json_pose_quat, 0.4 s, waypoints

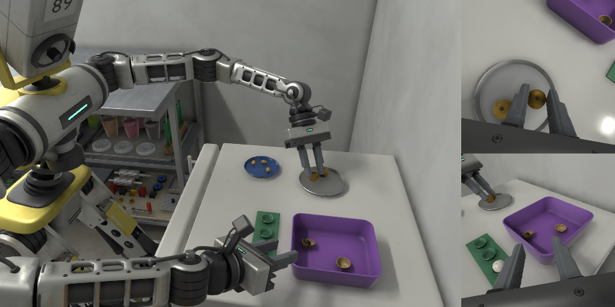R 618 -181 940, 59 72 -37, 80 -57 16, 38. L 664 135 897, 33 -52 -79, -85 -53 0, 25. Base. Camera 651 -635 1467, -22 80 -56, 97 24 -3
{"right": {"position": [0.618, -0.181, 0.940], "rotation": [0.194, -0.714, -0.419, -0.526], "gripper": 0.038}, "left": {"position": [0.664, 0.135, 0.897], "rotation": [0.157, 0.826, -0.460, 0.285], "gripper": 0.025}, "base": [0.000, 0.000, 0.000]}

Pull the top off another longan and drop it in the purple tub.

{"right": {"position": [0.656, -0.101, 0.935], "rotation": [0.193, -0.715, -0.419, -0.526]}, "left": {"position": [0.668, 0.070, 0.937], "rotation": [0.199, 0.847, -0.389, 0.302], "gripper": 0.022}}
